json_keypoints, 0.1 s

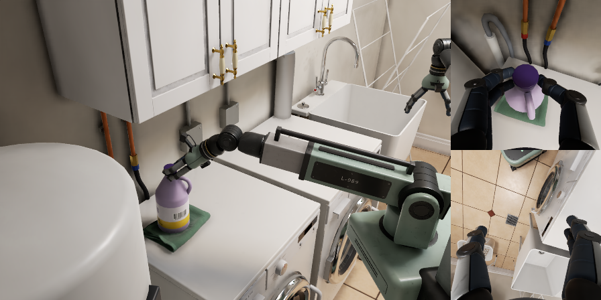R 573 -183 285, 0 0 -100, 38 93 0, 126, tips 0 -75 146, 12 74 147, -12 74 147. L 368 799 245, 37 71 -60, 89 -46 0, 33, tips 0 25 145, 12 -25 146, -12 -26 146. Camera -710 767 931, 86 -11 -50, -13 -99 -1
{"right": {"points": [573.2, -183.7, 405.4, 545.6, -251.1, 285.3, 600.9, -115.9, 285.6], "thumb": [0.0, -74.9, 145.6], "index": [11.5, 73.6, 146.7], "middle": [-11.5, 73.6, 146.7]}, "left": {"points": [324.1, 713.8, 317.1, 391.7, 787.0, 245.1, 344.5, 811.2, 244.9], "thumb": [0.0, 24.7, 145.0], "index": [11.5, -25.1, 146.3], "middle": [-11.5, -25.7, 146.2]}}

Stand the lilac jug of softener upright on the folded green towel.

{"right": {"points": [573.2, -183.8, 405.5, 545.6, -251.2, 285.4, 600.8, -115.9, 285.6]}, "left": {"points": [324.0, 713.9, 316.6, 393.0, 786.4, 244.6, 342.6, 812.1, 244.3], "thumb": [0.0, 27.7, 145.0], "index": [11.5, -28.1, 146.3], "middle": [-11.5, -28.7, 146.2]}}
